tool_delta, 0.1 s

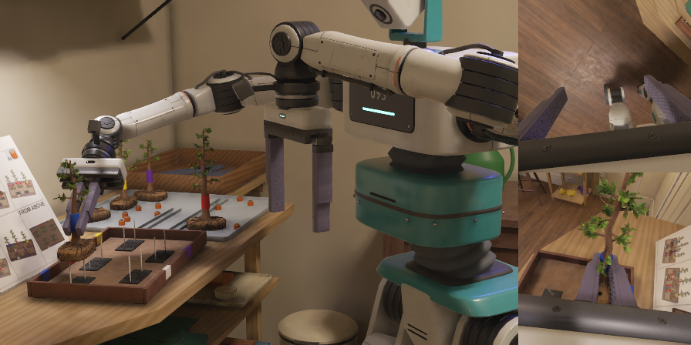R -364 431 1605, -13 58 -81, -99 0 16, 14. L 52 328 1277, 0 100 0, -45 0 89, 128. Base. Camera 559, 0 20 98, 100 2 0

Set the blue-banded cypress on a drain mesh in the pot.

R487500509500500500495 L500500500 B500500500
